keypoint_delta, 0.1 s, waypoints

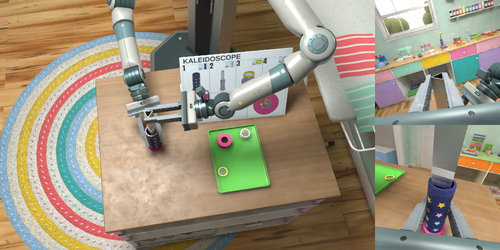R -138 1320 507, 29 42 -86, -95 0 -32, 46. L -142 1133 529, -98 18 -5, -3 11 99, 27. Base. Camera 1395, -1 92 40, 100 1 0

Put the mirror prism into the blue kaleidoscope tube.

R499500500491501497510501503 L500513487500498475498505529 B500500500
